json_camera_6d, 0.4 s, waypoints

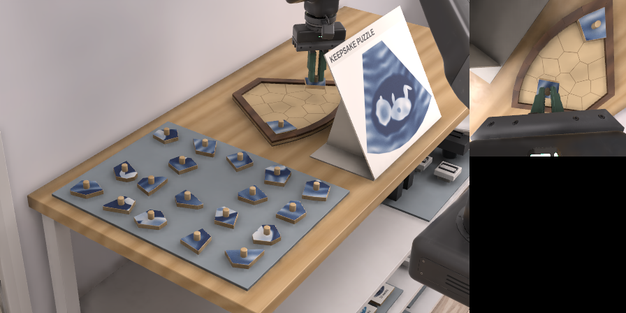R 187 -186 1795, -1 85 53, -98 8 -16, 11. Base. Camera 874, 1 -85 -53
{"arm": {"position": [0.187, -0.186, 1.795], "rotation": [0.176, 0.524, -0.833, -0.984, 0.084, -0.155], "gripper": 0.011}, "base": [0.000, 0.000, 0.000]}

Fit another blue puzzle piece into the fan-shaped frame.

{"arm": {"position": [0.237, -0.202, 1.846], "rotation": [0.137, 0.527, -0.839, -0.991, 0.069, -0.118], "gripper": 0.000}, "base": [0.000, 0.000, -0.001]}
